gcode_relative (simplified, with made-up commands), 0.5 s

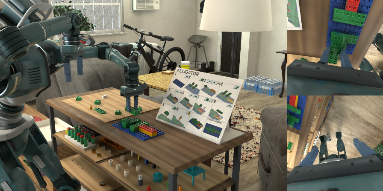R 331 -120 327, 0 0 -100, 0 -100 0, 110. L 482 227 83, -1 0 -100, -70 -72 0, 30. Base. Camera 825 -1292 590, -18 95 -27, 98 18 -1

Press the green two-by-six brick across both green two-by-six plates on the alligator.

T2 G91 G1 X25.5 Y-53.9 Z-17.4 A-0.2 B-0.1 C2.8 S0.0
